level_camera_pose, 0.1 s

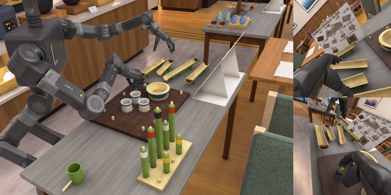R -115 740 1313, -2 96 28, 96 -6 26, 26, tips 15 25 124, 24 66 125, 6 68 126, -10 43 56, -22 42 51. L 64 626 1509, 0 100 0, -93 0 37, 96, tips 15 12 123, 21 -106 124, 4 -106 125, -13 -107 122, -28 -104 102. Base. Camera 801, -3 54 84, 100 6 0
R471685578498596528596494526026t500500500i500500500m500500500r500500500l500500500 L516657627500600500407500537096t500500500i500500500m500500500r500500500l500500500 B500500500

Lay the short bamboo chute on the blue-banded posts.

R471685578498596528596494526028i500502500r500498505l500498505
